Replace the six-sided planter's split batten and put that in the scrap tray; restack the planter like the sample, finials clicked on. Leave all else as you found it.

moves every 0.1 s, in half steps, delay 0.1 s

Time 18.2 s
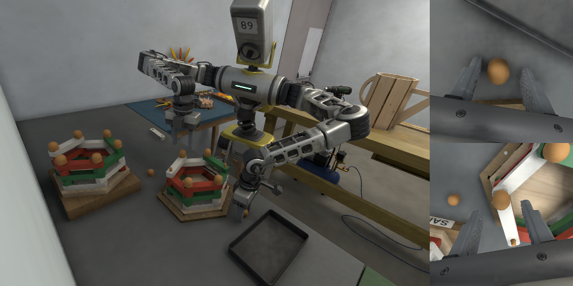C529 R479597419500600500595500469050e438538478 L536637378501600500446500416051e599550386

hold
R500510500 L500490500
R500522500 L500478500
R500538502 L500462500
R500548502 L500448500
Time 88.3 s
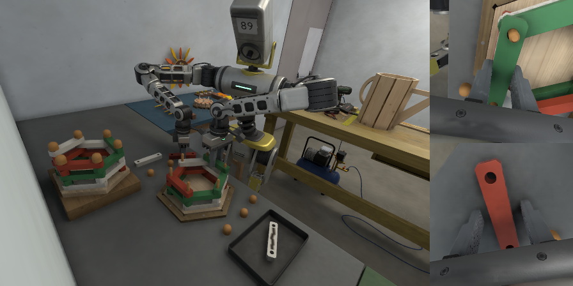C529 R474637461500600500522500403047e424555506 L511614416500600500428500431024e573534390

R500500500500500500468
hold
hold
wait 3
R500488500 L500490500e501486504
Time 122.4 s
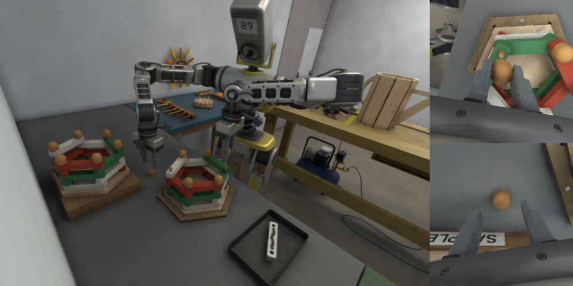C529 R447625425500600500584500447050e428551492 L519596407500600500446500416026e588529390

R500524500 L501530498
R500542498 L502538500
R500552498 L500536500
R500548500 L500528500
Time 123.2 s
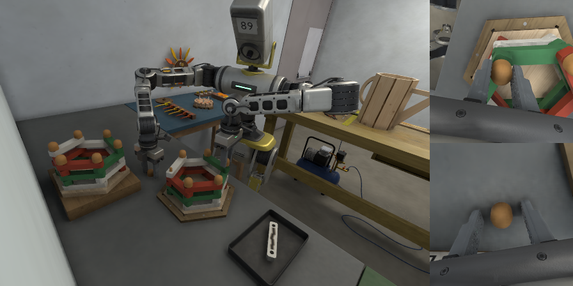C529 R447637425500600500584500446050e429557490 L519607407500600500446500416026e586534388

L500518500
R500500500500502500500 L500518500
hold
L500508500
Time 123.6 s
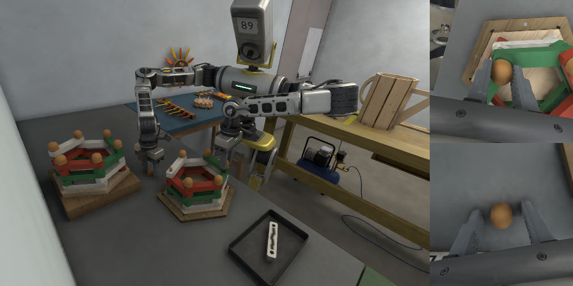C529 R447637425500600500584500446050e429557490 L519608407500600500446500416026e586535388

L500500500e500492502
L500498500
hold
hold
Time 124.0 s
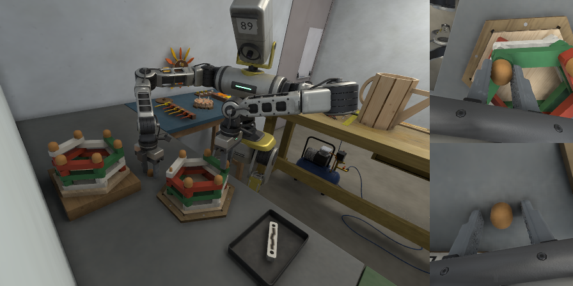C529 R447637425500600500584500446050e429557490 L519608407500600500446500416026e586534388

hold
R500500500500500500460 L500498500500500500525
R500502500500500500460
R500502500500500500460
R500500500500500500474
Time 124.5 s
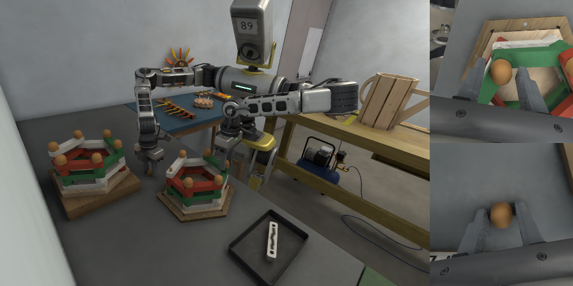C529 R447637425500600500584500446025e429557490 L519608407500600500446500416050e586534388

hold
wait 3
R500488500 L500490500
R501472498 L500478500
R506450492 L500462500
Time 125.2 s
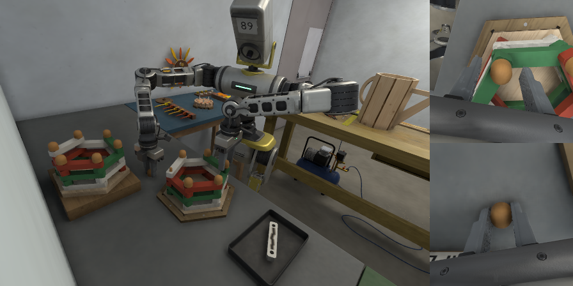C529 R447636425500600500584500446025e429557490 L519607407500600500446500416051e586534388

R515436484 L503452497500498500500
R528428469 L512450491500490500500
R541426456e521460460 L523456484500480500500
R547430448 L534468480500472500500
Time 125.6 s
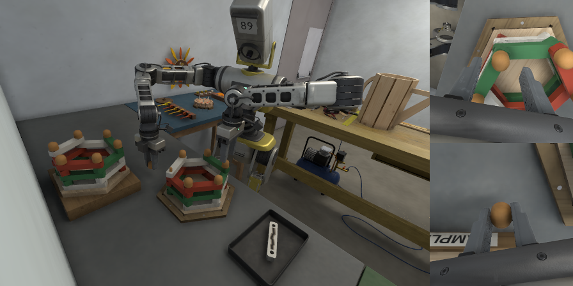C529 R450623421500600500584499446025e430552488 L520598406500600500449500414051e589530389

R551434445 L542476476500468500540
R552438443 L545482473500466500540
R552440441 L543484472500466500540e549494509
R552442441 L543488473501466498517e545494510
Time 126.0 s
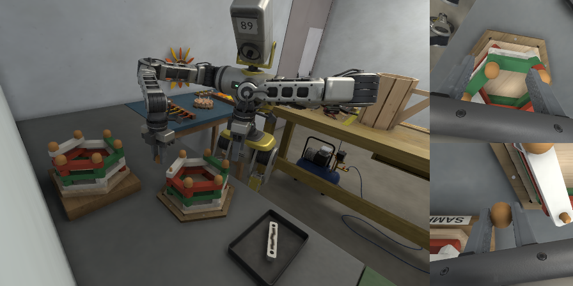C529 R459610411500600500584500446025e437545477 L527592402500600500466500406068e600529390

R551448445 L543488473501466498500e545498510
R539460458 L543488473500466500500
R525474474 L543488473500466500500
R511488487 L541488474500466500500
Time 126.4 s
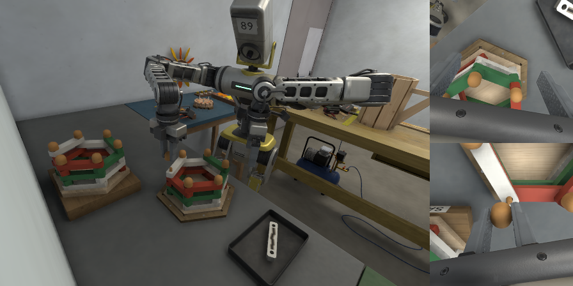C529 R471598398500600500584500446025e448540466 L538589396500600500495500400100e610528392

L539490474500468500500
L530492481500476498500
R498500500 L520494487500484498500
L509498494
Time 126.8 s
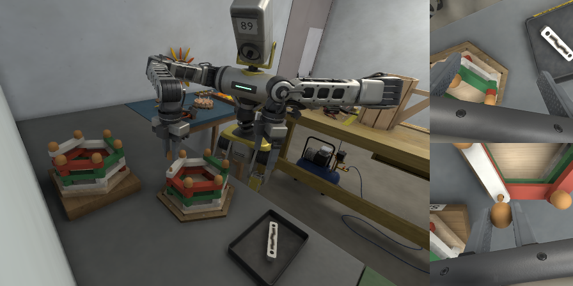C529 R473596396500600500584500446025e450540465 L546587390500600500518500402100e618530395

L503500497500498500500
L500500500
hold
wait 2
R500516500
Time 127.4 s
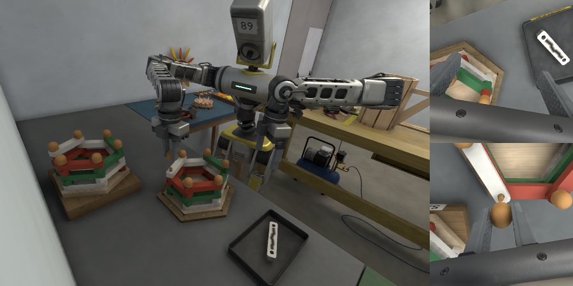C529 R473596396500600500584500446025e449540465 L547587390500600500521500402100e619530395

R498530500
R499538502
R500536500
R502530500
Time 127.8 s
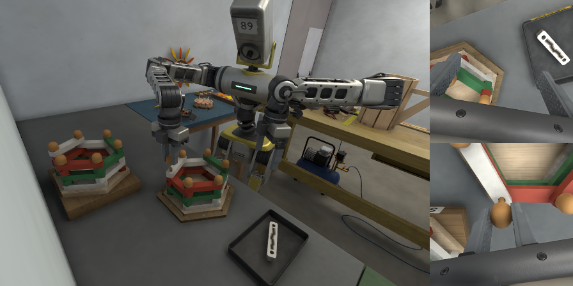C529 R472601396500600500584500446025e449542465 L547587390500600500521500402100e619530395

R502524500
R500522500
R500522500
R500520500
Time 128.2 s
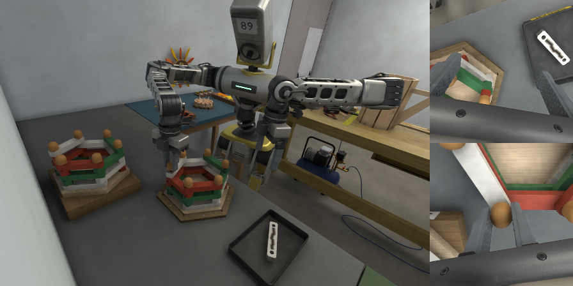C529 R472607396500600500584500446025e449545464 L547587390500600500521500402100e619530395

R500518500
R500518500
hold
R500508500
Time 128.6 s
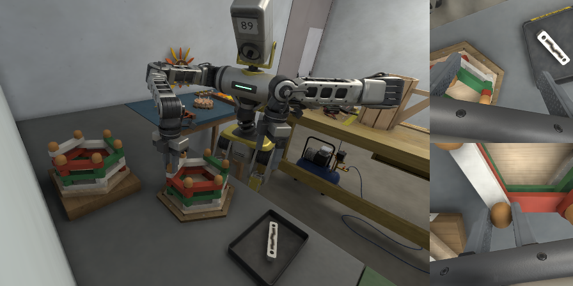C529 R472609396500600500584500446025e449546464 L547587390500600500521500402100e619530395

R500500500
R500498500
hold
hold
hold
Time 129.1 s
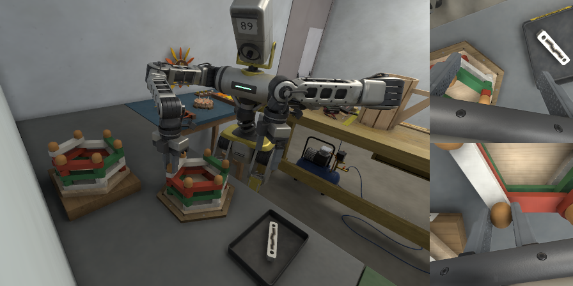C529 R472609396500600500584500446025e449546464 L547587390500600500521500402100e619530395

R500498500500498500525
hold
hold
hold
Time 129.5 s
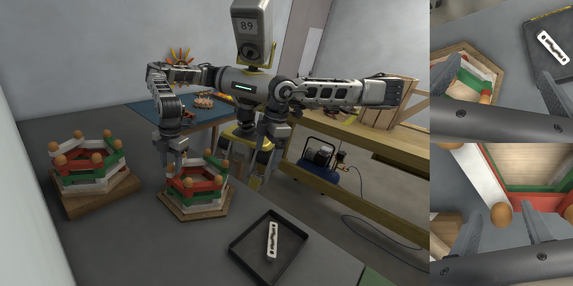C529 R472608396500600500584500446050e449546464 L547587390500600500521500402100e619530395

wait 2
R500490500
R500478500
R500462500
R499452504
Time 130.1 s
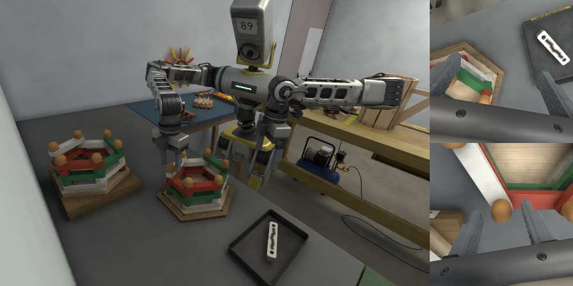C529 R472605396500600500584500446050e449545464 L547587390500600500521500402100e619530395

R496452519500496500500
R492458543500492502500
R486466565500486500500
R484472582500482500540e450476565
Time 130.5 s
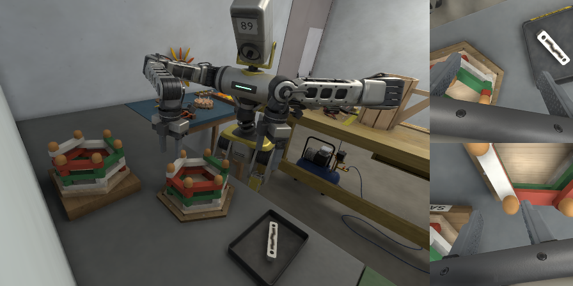C529 R471595403500600500587500450050e446540468 L547587390500600500521500402100e619530395

R482478590502482500540e449482573
R483480592502482500529e454486576
R483484592502480500500
R482484590502480500500
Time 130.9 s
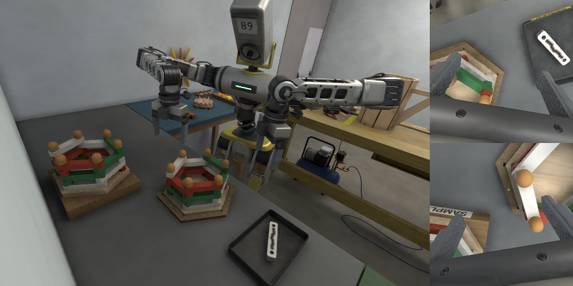C529 R467590422500600499593500463100e435536484 L547587390500600501521501402100e619530395

R482486589502482500500
R485488584502482500500
R488490562500486500500
R493492539500492500500
